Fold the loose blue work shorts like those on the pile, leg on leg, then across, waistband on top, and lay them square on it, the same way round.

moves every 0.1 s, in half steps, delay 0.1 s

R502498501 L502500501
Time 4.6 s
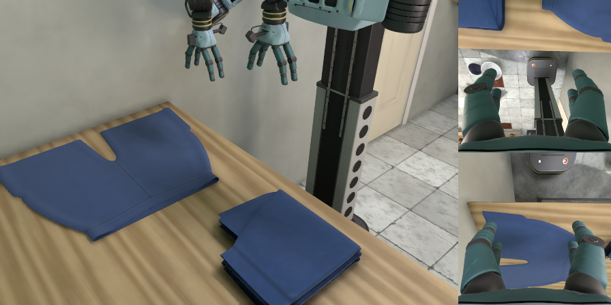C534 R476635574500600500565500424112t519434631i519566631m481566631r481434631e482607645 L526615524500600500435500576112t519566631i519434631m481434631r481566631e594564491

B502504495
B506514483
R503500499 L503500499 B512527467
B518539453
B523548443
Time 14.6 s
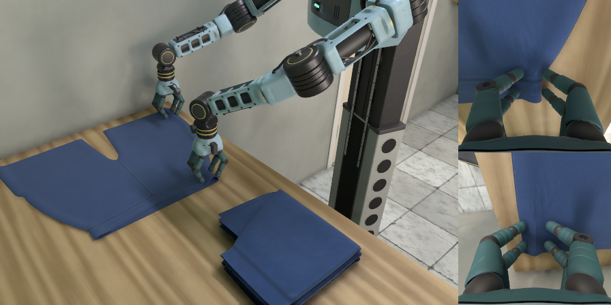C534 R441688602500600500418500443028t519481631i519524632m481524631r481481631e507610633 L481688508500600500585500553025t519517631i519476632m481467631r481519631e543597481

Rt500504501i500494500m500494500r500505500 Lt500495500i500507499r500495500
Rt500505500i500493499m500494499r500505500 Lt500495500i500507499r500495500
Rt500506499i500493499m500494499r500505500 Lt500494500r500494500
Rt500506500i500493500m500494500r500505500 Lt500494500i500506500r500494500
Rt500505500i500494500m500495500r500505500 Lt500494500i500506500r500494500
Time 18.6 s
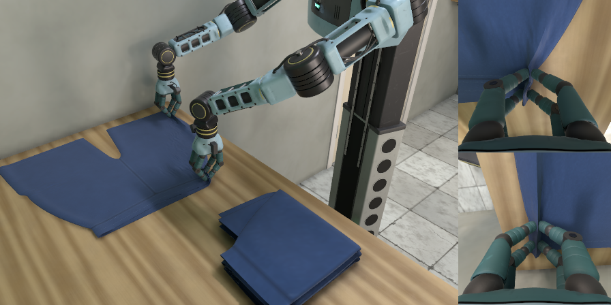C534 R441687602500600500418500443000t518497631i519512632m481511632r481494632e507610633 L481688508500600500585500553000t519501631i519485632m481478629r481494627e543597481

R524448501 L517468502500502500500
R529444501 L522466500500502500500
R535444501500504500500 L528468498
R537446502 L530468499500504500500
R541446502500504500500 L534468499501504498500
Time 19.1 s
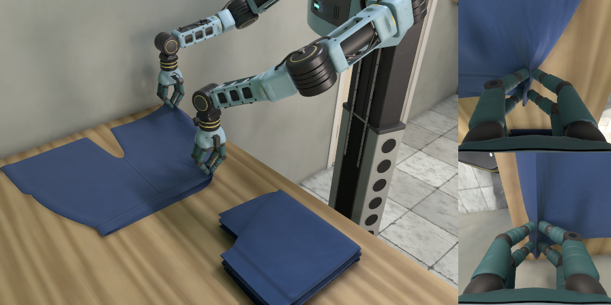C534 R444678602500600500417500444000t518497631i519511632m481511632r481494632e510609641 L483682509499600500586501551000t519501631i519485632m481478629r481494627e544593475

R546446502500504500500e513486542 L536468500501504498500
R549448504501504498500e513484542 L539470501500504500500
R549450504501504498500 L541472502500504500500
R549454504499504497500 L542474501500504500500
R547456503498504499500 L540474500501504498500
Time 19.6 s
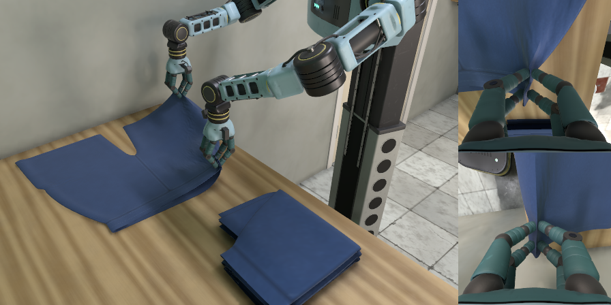C534 R453667603499600500415500447000t518497631i519511632m481511632r481494632e513606650 L490676509499600500587501549000t519501631i519485632m481478629r481494627e548590468

R547460503498504499500 L540476500501504498500
R546464502500504500500 L539480501501504498500
R541470502501504498500 L535482501500504500500
R535474501501504498500 L530486502500504500500
R524484501 L520490501
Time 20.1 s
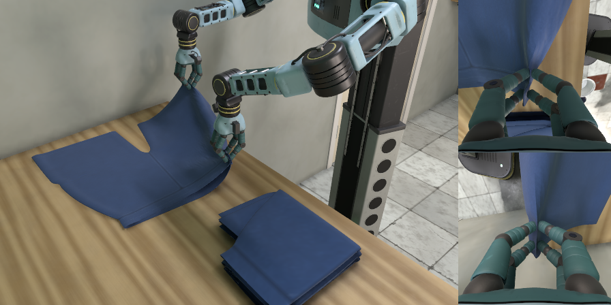C534 R462660604499600500414499449000t518497631i519512632m481511632r481494632e517604657 L497672509500600500589500546000t519501631i519485632m481478629r481494627e551587462

hold
hold
hold
hold
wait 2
R513492502 L511494501
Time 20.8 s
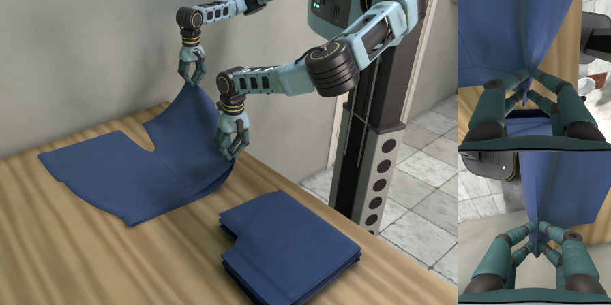C534 R464658604500600500413500450000t518497631i519512632m481511632r481494632e518603659 L499671509500600500589500545000t519501631i519485632m481478629r481494627e552587461

R521486502500502500500 L518492500500502500500
R532478502 L526488502
R538474503500504500500 L535484501500504500500
R545470504500504500500 L538482503500504500500
R547470505500504500500 L543482503500504500500
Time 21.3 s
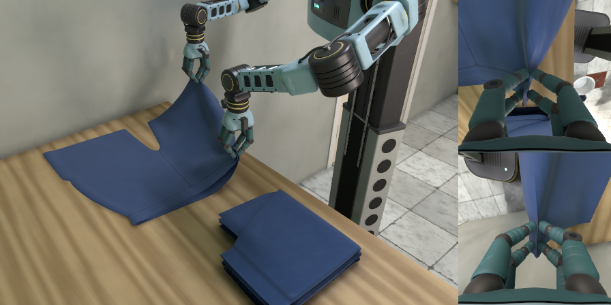C534 R469655604500600500413500451000t518497631i519512632m481511632r481494632e519601661 L503669510500600500590500544000t519501631i519485632m481478629r481494627e553586459

R549470504500504500500 L543484503500504500500
R551470505500504500500 L545484504501504498500
R551472505500504500500 L545484504501504498500
R553472506501504498500 L545484504500504500500
R553474506501506498500 L545484504500504500500
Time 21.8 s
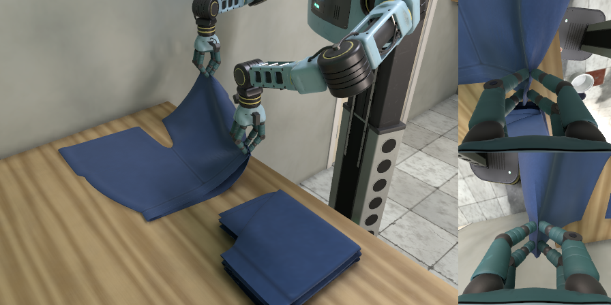C534 R478649605499600500411499454000t518497631i519512632m481511632r481494632e522597667 L512666511500600500591500541000t519501631i519485632m481478629r481494627e557584455

R553474506 L545484504498504499500
R549476504500504500500 L543486503498504499500
R547478505500504500500 L540488504500504500500
R544480506 L538488505501504498500
R541482507501504498500 L536490504501504498500
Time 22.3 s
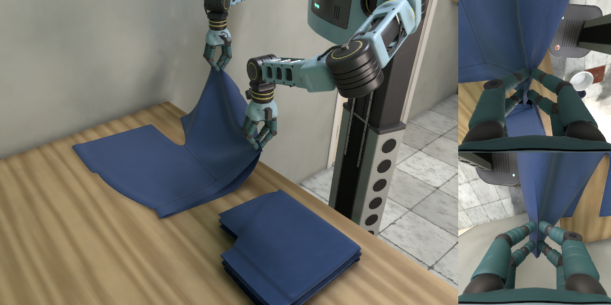C534 R488645606499600500410500456000t518497631i519512632m481511632r481494632e525591672 L520663512499600500592501539000t519501631i519485632m481478629r481494627e561583452

R536484504 L531490504
R531486504 L527492504
R525488503500502500500 L521494502500502500500
R519492503 L517496502
hold
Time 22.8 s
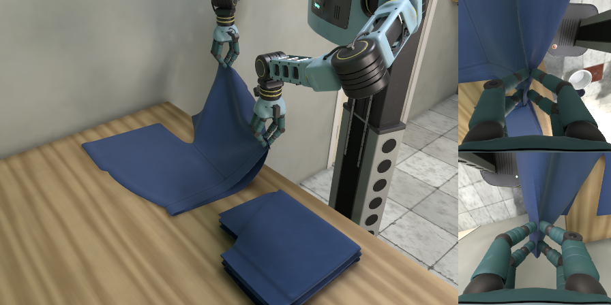C534 R494642607500600500409500458000t518497631i519512632m481511632r481494632e527585676 L525661512500600500593500537000t519501631i519485632m481478629r481494627e563582451

hold
hold
L504498500
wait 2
R504498500
R504496500
R502488501 L503494499
R498480499 L501488498
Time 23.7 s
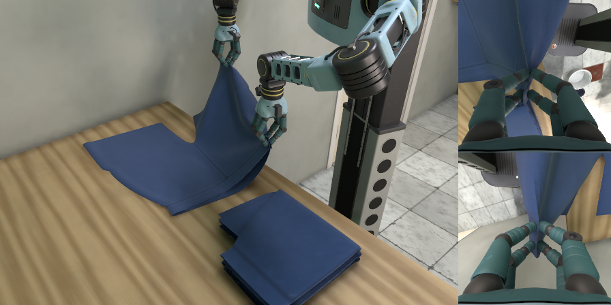C534 R495642607500600500409500458000t518497631i519512632m481511632r481494632e527583676 L526661513500600500593500537000t519501631i519485632m481478629r481494627e563582450

R495472497 L499484497
R492468494502500501500 L497480496
R488466492 L494480495
R483464489504500502500 L492480494
R476464486 L488480492
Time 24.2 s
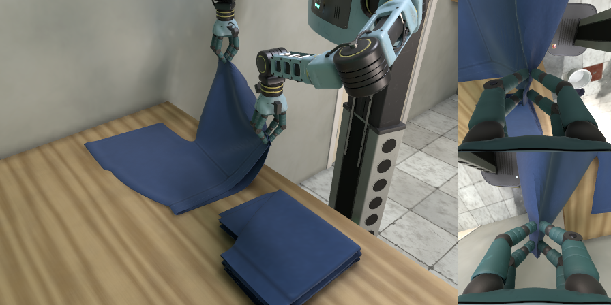C534 R493637606500600501409500458000t518497631i519512632m481511632r481494632e526585675 L525658512500600500593500537000t519501631i519485632m481478629r481494627e564581450

R469466482504498502500 L485482490
R459468475504498502500e457530457 L479482488500498500500
R448470470503498504500e448516452 L472484484
R440472464503500504500e440504449 L467486482
R434476461503500504500e439494448 L463488480
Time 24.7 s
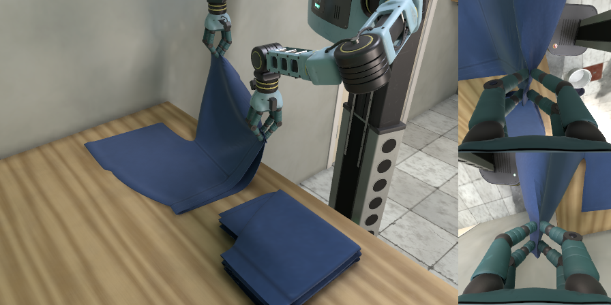C534 R486630603499600503409500457000t518497631i519512632m481510632r481494632e519591668 L521655510500600500593500538000t519501631i519485632m481478629r481494627e563579450

R429480459505500504500e438490445 L461490479
R425482457e440484442 L458492477
R422486455503498504500e440478440 L457492474499498502500
R420488454503498504500e445476440 L455494474
R420492454505498504500e449482435 L456496472
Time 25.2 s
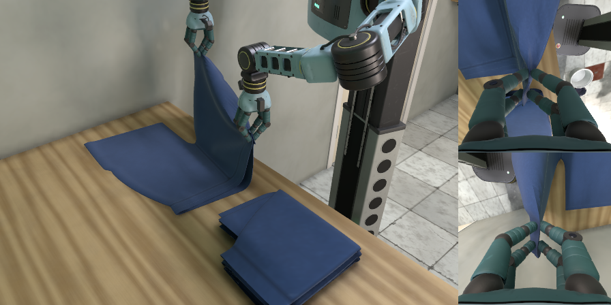C534 R471627594498600506410500457000t518497631i519512632m481510632r481494632e507589657 L513653506500600500593500538000t519501631i519485632m481478629r481494627e561578450

R420494454 L456496472
R424496454 L458498473
R426498455503500504500 L460498474
R432502458503500504500 L461500474
R433506459504498506500 L463502475
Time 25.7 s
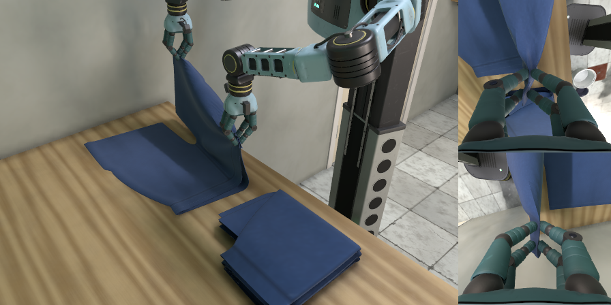C534 R455626585497600508410501457000t518497631i519512632m481510632r481494632e498587644 L503653500500600500592500539000t519501631i519485632m481478629r481494627e559577452

R439510461 L464504478500498500500
R442512463502498505500 L468506480
R445514467 L469506481
R451516469503500504500 L473508482
R454516471 L475508483
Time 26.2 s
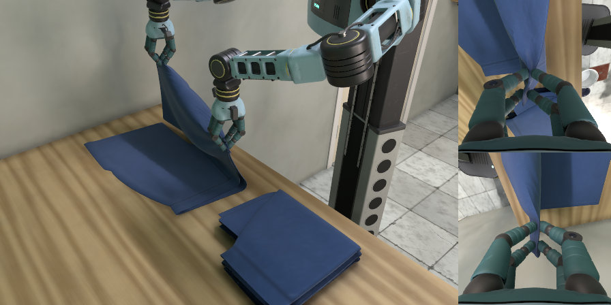C534 R441628578495599510410500456000t518497631i519512632m481510632r481494632e493585630 L496654496500600500592499540000t519501631i519485632m481478629r481494627e557578454

R460518474503500504500 L478508485
R464518478 L480508486499500502500
R471516481501498503500 L483508489
R481510489 L490506493
hold
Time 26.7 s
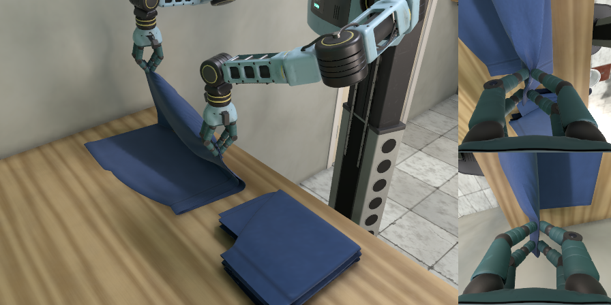C534 R433631572494599512410500456000t518497631i519512632m481510632r481494632e491584619 L491656493500600500592500540000t519501631i519485632m481478629r481494627e555579456

hold
hold
hold
hold
hold
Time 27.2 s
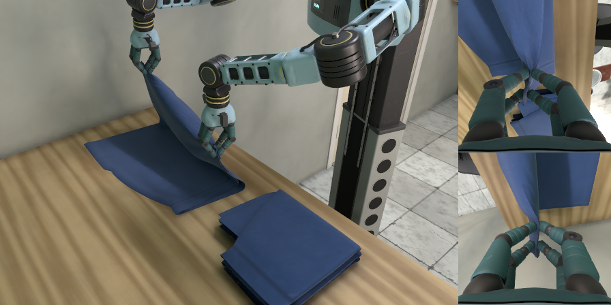C534 R431632572493599512411499455000t518497631i519512632m481510632r481494632e491583617 L490656492500600500592500540000t519501631i519485632m481478629r481494627e554579456

hold
R502500501
L502498501
hold
R504498502
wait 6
R505498504
R505498507500502500500 L502500505 B501500502
R508498515 L502500510500502500500 B503500505
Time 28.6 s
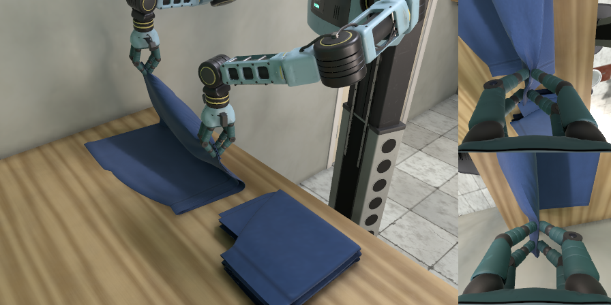C534 R431632572493599512411499455000t518497631i519512632m481510632r481494632e491584618 L490656492500600500592500540000t519501631i519485632m481478629r481494627e554579456

R511498523500504500500 L501500516 B504500507
R514500531500504500500 L501500521500504500500 B505500509
R516498539500506500500 L502498528500506500500 B506501511
R521498548500508500500 L502498532500508500500 B507501514
R526498553500508500500 L502498537500508500500 B508500516
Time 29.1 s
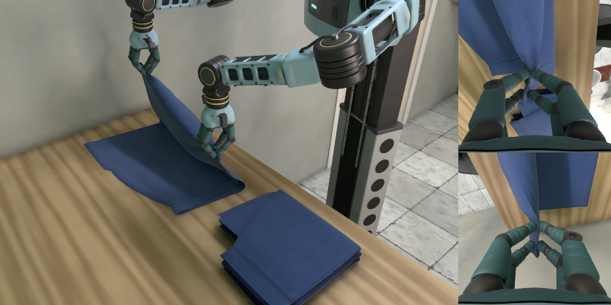C534 R430632571493599512411499455000t518497631i519512632m481510632r481494632e488585619 L490656492500600500591500541000t519501631i519485632m481478629r481494627e554579455

R527498558500508500500 L502498541500510500500 B509500517
R527498567500510500500 L501498547500510500500 B510501519
R529498572501510498500e515502570 L500498549500510500500 B511501520
R532498576503512499500e517498575 L501500552500512500500e478498523 B511501521
R535498579501512498500 L502500555500512500500e476496522 B512501522
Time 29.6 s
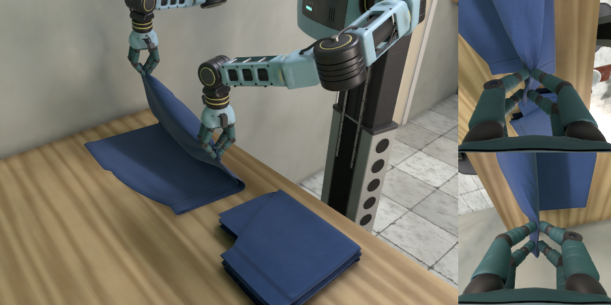C534 R430632570492599511411498454000t518497631i519512632m481510632r481494632e482587623 L490656491500600500591500541000t519501631i519485632m481478629r481494627e554580454

R536498582501512498500 L503498557500512500500 B512501523
R537498585500514500500 L501498558502512501500 B512500524
R537498585500514500500 L501498558500512500500 B512500524
R537498587503514499500 L501498561500514500500 B513501524
R537498585501512498500 L502498559500514500500 B513501523
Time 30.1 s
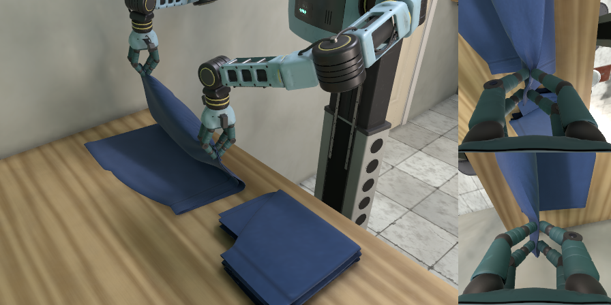C534 R430632569492599511411498454000t518498631i519512633m481510632r481494632e476586627 L490656491500600500591500541000t519501631i519485632m481478629r481494627e553580452

R536498582501512498500 L501498556502512501500 B512501522
R535498579501512498500t501530477 L502498555502512501500 B511501522
R535498579501512498500 L502498555499512502500 B511501521
R533496574500512500500 L503498553499512502500 B511500520
R530498570500510500500 L501500547500510500500 B510500519
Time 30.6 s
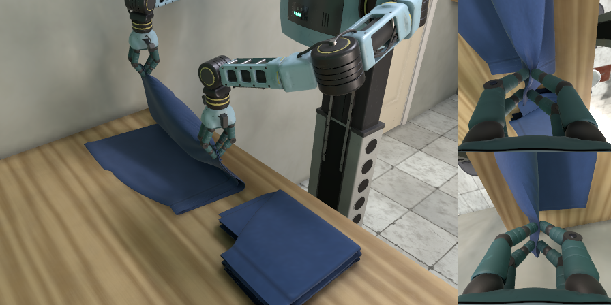C534 R430632570493599511411499454000t517499630i519513633m481510632r481494632e472581630 L490656491500600500591500541000t519501631i519485632m481478629r481494627e552580450

R527498564501510498500 L501500543500510500500 B509501517
R526498557501508498500 L501498538500508500500 B508501515
R525496550501508498500t502529478 L504498533500508500500 B507500513
R522498542500506500500 L504498529 B505500511
R516498537500506500500i500452459 L501498525500506500500 B504500509
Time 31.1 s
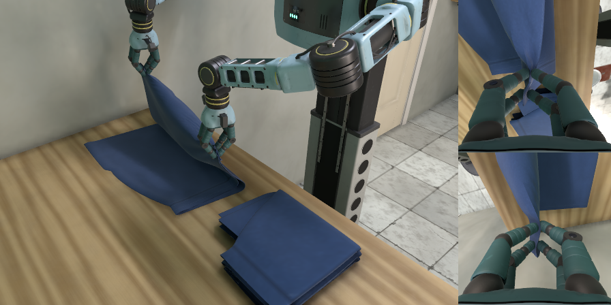C534 R431632570493599512411499454000t517499630i519513633m481510632r481494632e469573632 L490656491500600500591500541000t519501631i519485632m481478629r481494627e551581450

R513498529 L502498519 B503500506
R511498519 L503498512 B502500504
R506498510502502501500 L503500508
hold
hold
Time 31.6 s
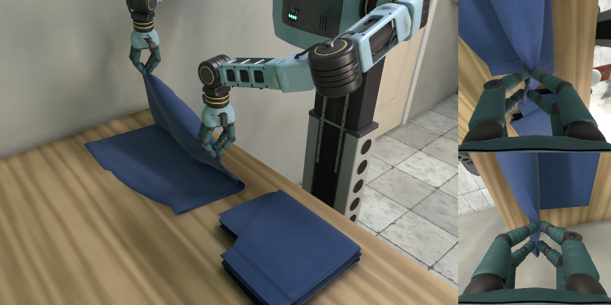C534 R431632572493599512411499455000t517499630i519513633m481510632r481494632e470568633 L490656492500600500592500540000t519501631i519485632m481478629r481494627e551581450

hold
hold
hold
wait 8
R494502495 L497502496
R483508489 L492504494
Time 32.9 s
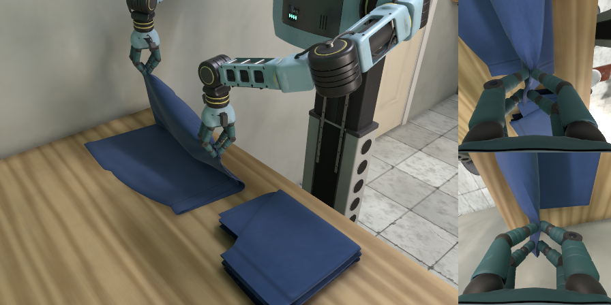C534 R431632572493599512411499455000t517499629i519513633m481510632r481494632e470569633 L490656493500600500592500540000t519501631i519485632m481478629r481494627e551581450

R471516481 L485508490
R464520478501500503500 L481510489500498500500
R459524475 L478514485
R457528474500498504500 L477516484
R457532474 L475518483
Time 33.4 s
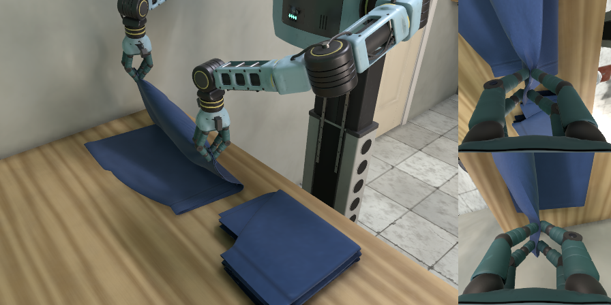C534 R424636568492599513411499455000t517499629i519513633m481510632r481494632e466574628 L486659491501600500591499541000t519501631i519485632m481478629r481494627e549582452

R455536474 L475520483499498502500
R455540474501498503500 L474522485
R458542473 L477524484
R460544474502498505500 L478524485
R462544477m500455461 L480524486500498500500
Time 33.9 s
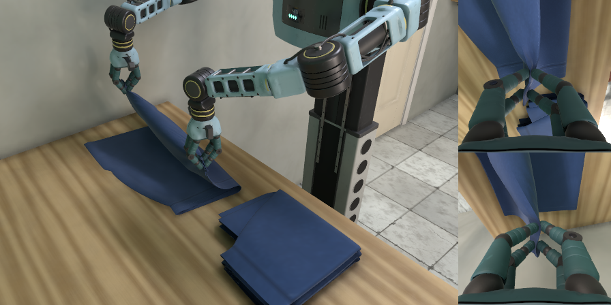C534 R414644563491599513411498454000t517499629i519513633m481510632r481494632e463582620 L480663488500600500591500542000t519501631i519485632m481478629r481494627e547585456

R466542479 L482522487
R471540481 L483522489
R476536486 L485520490499498502500
R479532488500500504500 L488518492
R488520492
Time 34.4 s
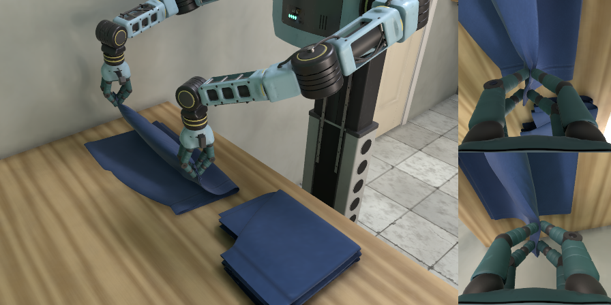C534 R407653559490599513411497454000t517499629i519513633m481510632r481494632e461588612 L476668485501600500590500543000t519501631i519485632m481478629r481494627e544587460

hold
R501502498
hold
R503498499500500500500
hold
hold
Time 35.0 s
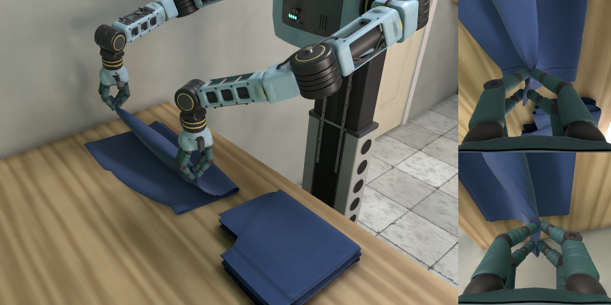C534 R406655558489598513411496454000t517499629i519513633m481510632r481494632e460590610 L475669485500600500590500543000t519501631i519485632m481478629r481494627e544588461

hold
R504496502
Re498502499 Le500504500
Re498506499 Le499508497
Re496514500 L503496499e501512494
R503496499e497520501 Le500516491
